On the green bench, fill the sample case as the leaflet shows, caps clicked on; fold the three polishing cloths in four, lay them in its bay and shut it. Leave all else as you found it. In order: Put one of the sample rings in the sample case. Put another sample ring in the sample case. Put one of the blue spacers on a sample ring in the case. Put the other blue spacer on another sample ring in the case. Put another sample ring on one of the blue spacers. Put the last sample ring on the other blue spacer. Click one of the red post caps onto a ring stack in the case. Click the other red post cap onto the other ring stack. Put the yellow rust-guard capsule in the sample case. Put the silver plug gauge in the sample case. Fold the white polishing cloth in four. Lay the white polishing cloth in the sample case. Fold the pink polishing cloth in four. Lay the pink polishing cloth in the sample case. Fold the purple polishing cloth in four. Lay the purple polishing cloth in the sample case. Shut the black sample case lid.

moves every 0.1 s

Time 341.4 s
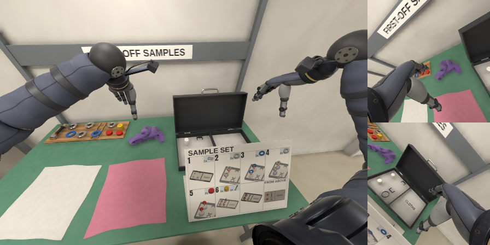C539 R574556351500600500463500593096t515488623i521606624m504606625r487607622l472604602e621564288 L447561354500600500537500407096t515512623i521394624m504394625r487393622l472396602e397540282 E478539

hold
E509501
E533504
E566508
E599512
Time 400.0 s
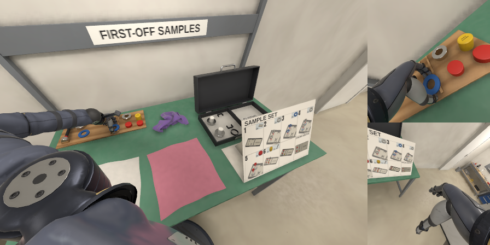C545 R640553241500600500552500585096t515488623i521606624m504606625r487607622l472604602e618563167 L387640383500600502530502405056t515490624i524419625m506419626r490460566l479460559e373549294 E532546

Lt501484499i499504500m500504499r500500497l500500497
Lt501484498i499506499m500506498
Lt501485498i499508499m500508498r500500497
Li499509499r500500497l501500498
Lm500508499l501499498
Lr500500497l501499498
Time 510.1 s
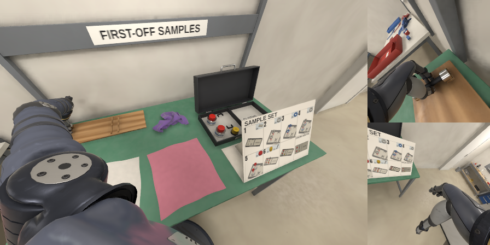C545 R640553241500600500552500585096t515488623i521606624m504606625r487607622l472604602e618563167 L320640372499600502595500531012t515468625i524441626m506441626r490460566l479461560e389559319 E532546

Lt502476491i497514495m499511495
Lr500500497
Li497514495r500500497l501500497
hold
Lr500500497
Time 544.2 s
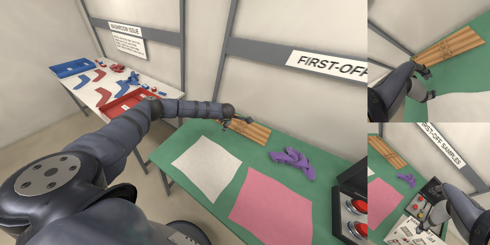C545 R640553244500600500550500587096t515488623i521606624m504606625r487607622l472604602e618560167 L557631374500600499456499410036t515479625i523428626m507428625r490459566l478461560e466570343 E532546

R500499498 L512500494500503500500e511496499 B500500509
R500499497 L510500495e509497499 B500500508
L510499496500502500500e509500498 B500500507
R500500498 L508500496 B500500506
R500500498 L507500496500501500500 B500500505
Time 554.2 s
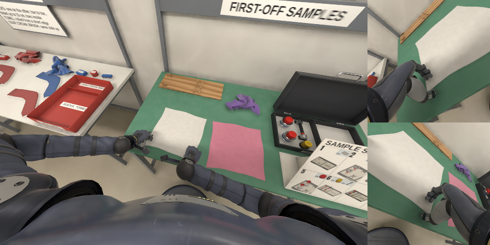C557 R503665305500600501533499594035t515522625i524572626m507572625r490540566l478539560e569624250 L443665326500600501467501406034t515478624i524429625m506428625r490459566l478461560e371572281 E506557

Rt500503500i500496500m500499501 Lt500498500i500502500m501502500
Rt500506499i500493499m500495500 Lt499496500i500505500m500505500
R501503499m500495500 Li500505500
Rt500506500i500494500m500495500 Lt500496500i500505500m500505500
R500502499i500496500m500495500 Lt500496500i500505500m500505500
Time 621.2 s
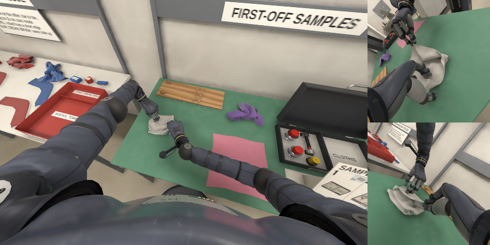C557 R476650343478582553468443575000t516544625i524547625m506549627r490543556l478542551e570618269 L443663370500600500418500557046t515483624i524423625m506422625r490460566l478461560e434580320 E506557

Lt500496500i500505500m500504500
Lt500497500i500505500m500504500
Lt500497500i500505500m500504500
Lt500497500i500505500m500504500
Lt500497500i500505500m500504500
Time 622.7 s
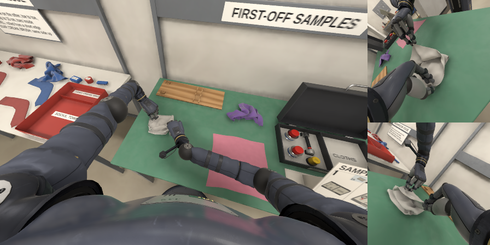C557 R476650343478582553468443575000t516544625i524547625m506549627r490543556l478542551e570618269 L443663370500600500418500557007t515466624i524448625m506441625r490460566l478461560e434580320 E506557

Lt500496500i499505499m500504500
Lt500496500m500504500
Lt500495500i500503499m500504500
Lt500495500m500504500
Lt500494499m500505500
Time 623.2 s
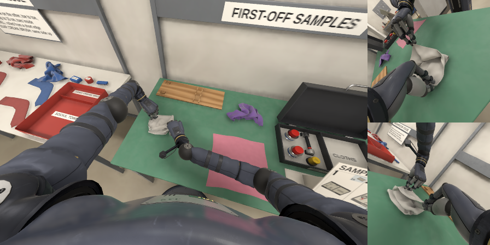C557 R476650343478582553468443575000t516544625i524547625m506549627r490543556l478542551e570618269 L443663370500600500418500557000t515463625i524451625m506446625r490460566l478461560e434580320 E506557

Lt500493499m500505500
Lt500492499m500505500
Lt501492497i498505498m500503498
Lt502481493i496509496m499508495r500499498l500499498
Lt503471487i494513494m498513492r500500497l501500497
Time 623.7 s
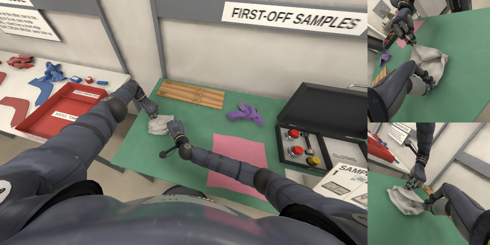C557 R476650343478582553468443575000t516544625i524547625m506549627r490543556l478542551e570618269 L443663370500600500418500557000t514460625i524452625m506449626r490460565l478461559e434580320 E506557

Lt504468485i494514493m498515491l501499497
Lr500500497l501499497
Lt504470486m496515492r500500497
Li494512494l500500498
Lr500500497l500500498
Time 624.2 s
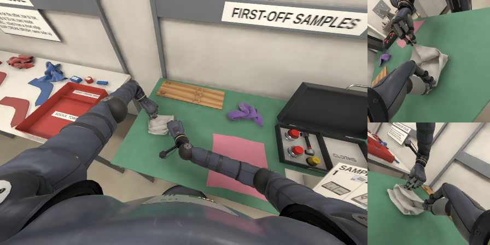C557 R476650343478582553468443575000t516544625i524547625m506549627r490543556l478542551e570618269 L443663370500600500418500557000t514457624i526454624m506450626r490460561l479460555e434580320 E506557

Ll500500498
Lr500499497l500499498
Lr500499497l500499498
Ll500499498
Lr500499498
Ll500499499
Lr500498499
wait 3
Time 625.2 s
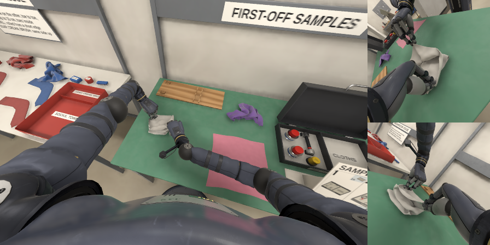C557 R476650343478582553468443575000t516544625i524547625m506549627r490543556l478542551e570618269 L443663370500600500418500557000t515457624i526454624m506450626r490457556l478458551e434580320 E506557

hold
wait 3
R501498500 L500497501e476500497
R503497500 L500493501500499500500e458499493
R503496500500501500500 L499490497500497500500m499513492e456498493
R504494499 L500484497500495500500e459495491
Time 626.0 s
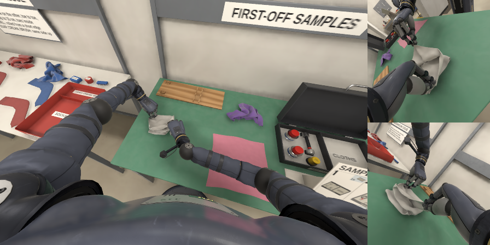C557 R477649343478582553469443576000t516544625i524547625m506549626r490543556l478542551e571617269 L443660370499600500417500555000t515456624i526453624m506451625r490457556l478458551e421580317 E506557

R507491498500502500500 L502478496500494499500e460492490
R509490499 L502475495500491498500
R510489499500502500500 L502474495499489498500i493512494
R510488499500502500500e509496502 L501476495499489498500
R509488498500502500500 L502477495499489497500
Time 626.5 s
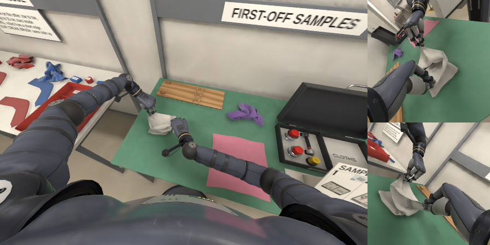C557 R482643343480582554472443577000t516544625i524547625m506549626r490543556l478542551e575616269 L444647368502600500408502539000t516456624i525452625m507450625r490457556l478458551e402576312 E506557

R510488499500502500500 L501479495499488497500
R510488499500503500500 L501481496499488497500i494514494
R510488499 L501483496499488497500
R510488499500502499500 L501485496499489498500i494515493
R509489500500502500500 L501489497499490498500
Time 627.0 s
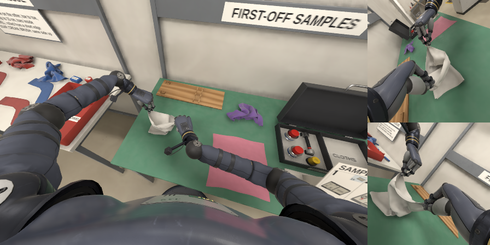C557 R488636342482582554474443578000t516544625i524547625m506549627r490543556l478542551e579615269 L445638366507600499402507519000t515456624i524451625m507451625r490457556l478458551e390573305 E506557

R507491500500502500500 L501492498500491498500
R506494499 L501495498500493499500
R504495499500501500500 L501497498500496499500e494495497
R503497500 L500499499500498499500
hold
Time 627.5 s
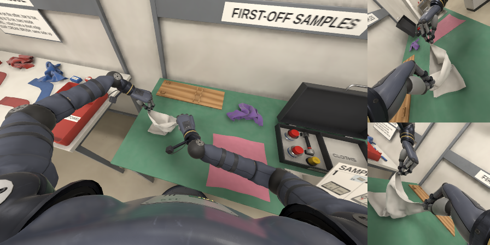C557 R490634342483582555476443578000t516544625i524547625m506549627r490543556l478542551e580615268 L446636365509600500401509510000t515456624i524451625m507451625r490457556l478458551e386571302 E506557

L500500500
hold
hold
hold
hold
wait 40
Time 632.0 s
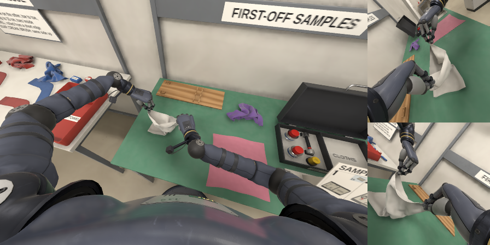C557 R490634342483582555476443578000t516544625i524547625m506549627r490543556l478542551e580614268 L446636365509600499401509510000t515456624i524451625m507451625r490457556l478458551e386571302 E506557

hold
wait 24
R502497498500501500500 L500497498500497500500
R504493497 L500493497500494499500
R506489495499502500500e504497503 L499489495500492498500
R507486494498502499500 L499487493501491497500
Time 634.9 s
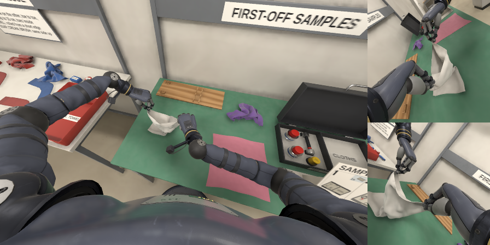C557 R492630341485583554478444580000t516544625i524547625m506549627r490543556l478542551e582614268 L445632363511599500401511501000t515456624i524451625m507451625r490457556l478458551e383569299 E506557

R508484494498503499500 L498484492501489496500
R509483493498503500500 L499483492501488496500
R509483492498503500500 L499482492501487496500
R509482493499503499500 L499482491500487496500
R509482493499503499500 L499482491500487496500
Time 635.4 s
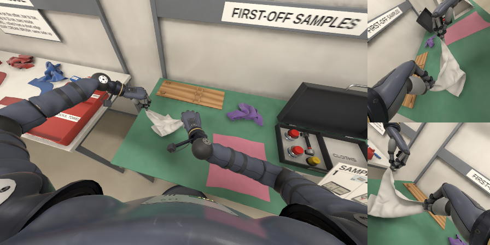C557 R497621337488584552481446582000t516544625i524547625m506549627r490543556l478542551e583613269 L445623359517598505404518478000t515456624i524451625m507451625r490457556l478458551e374565290 E506557

R508482493498503499500 L500482491501487496500
R507482493498503500500e499497506 L500481491501487496500
R507481493498503500500 L499481490501487496500
R507481493498504499500 L499481491501487497500
R506480493498504499500 L499481490501488497500
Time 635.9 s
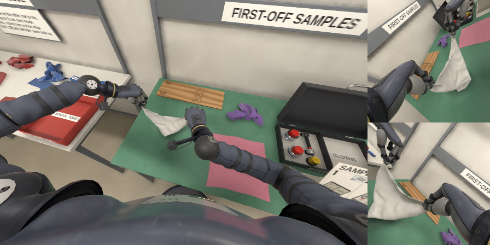C557 R501611333492586550486450585000t516544625i524547625m506550627r490543556l478542551e583612271 L445613355521597512414524456000t515456624i524451625m507451625r490457556l478458551e366559279 E506557

R506481493498503500500 L500481490501488496500
R506481493498503500500 L500481490502487497500
R506481493498504499500 L500480489503487497500
R506480493498504499500e491497511 L500480489503488497500
R505480493498503500500e491496512 L500480489502488497500
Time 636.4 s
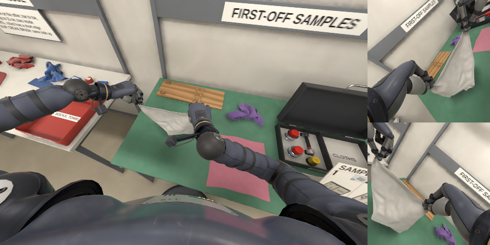C557 R505600329495588547491453588000t516545625i525547625m506550627r490543556l478542551e578612275 L445602349523595522427531439000t515456624i524451625m507451625r490457556l478458551e362552269 E506557

R505481494498503500500 L501479489502487497500
R505481493498504500500 L501479489502487497500
R504480493498504500500 L501479489503487497500
R504480493498503499500 L501479489503487497500
R504480493498503499500 L500479489503488497500
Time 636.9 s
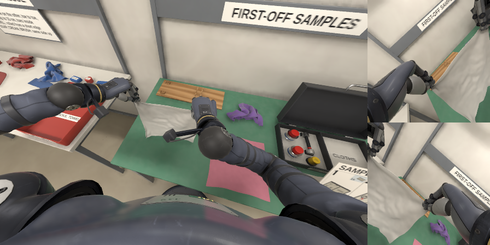C557 R507590325498590544496456590000t516545625i525547625m506550627r490543556l478542551e571610281 L445590344521592532446538425000t516455624i524451625m507452624r490457556l478458551e359547261 E506557

R503482495499503500500e479500508 L500481491502489497500
R502485496499503500500e465514490 L501484492502490498500
R501489496e460518480 L500488494501492499500
R501493497499502499500e469513483 L500491495501495499500
R501496498e484506492 L500495498
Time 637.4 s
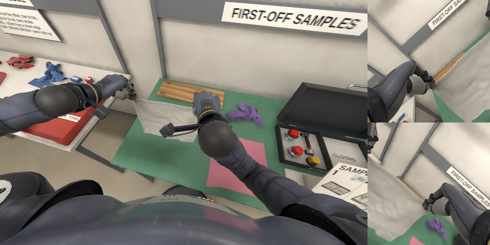C557 R508584323500591542500458591000t516545625i525547625m506550627r490543556l478542551e555615277 L445583340519591538458542420000t516455624i524451625m507452624r490457556l478458551e359545258 E506557

hold
L501500501500500500500
hold
hold
hold
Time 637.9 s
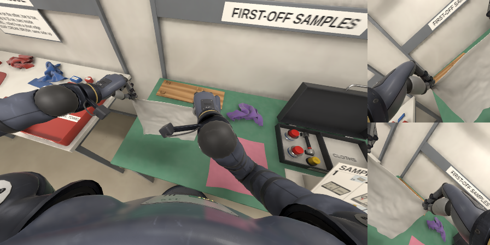C557 R508583323500591542500458591000t516545625i525547625m506550627r490543556l478542551e554616277 L445583340519591538458542420000t516455624i524451625m507452624r490457556l478458551e359545258 E506557

hold
L500501499
hold
hold
hold
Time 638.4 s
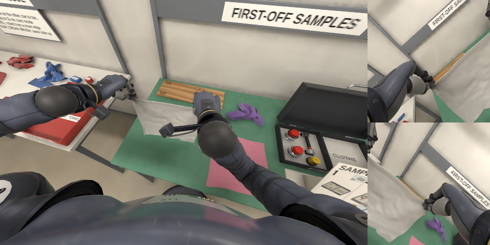C557 R508583323500591542500458591000t516545625i525547625m506550627r490543556l478542551e554616277 L445584340519591538458542420000t516455624i524451625m507452624r490457556l478458551e359545258 E506557

hold
hold
hold
hold
hold
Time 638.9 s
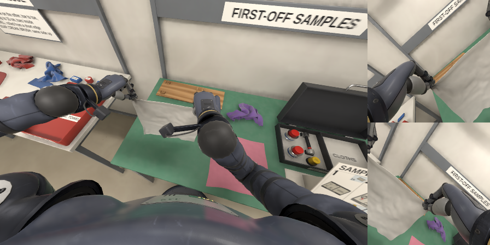C557 R508583323500591542500458591000t516545625i525547625m506550627r490543556l478542551e554616277 L445584340519591538458542420000t516455624i524451625m507452624r490457556l478458551e359545258 E506557

hold
hold
hold
hold
hold
